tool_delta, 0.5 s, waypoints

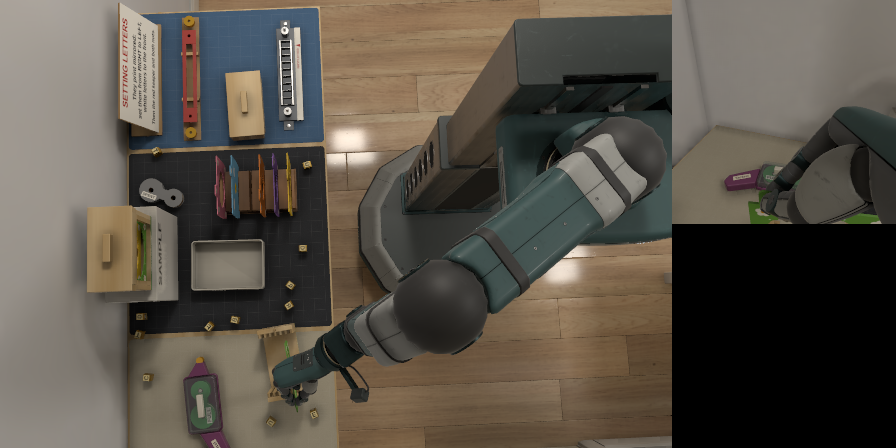R -69 1150 -185, -6 79 -62, -100 -4 4, 0, tips 15 40 124, 17 51 126, 6 45 63. Base. Camera 1398, 1 99 12, 100 -1 0

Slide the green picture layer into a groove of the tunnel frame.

R472499510498500501500t502514495i503486495m500500500 B500500500
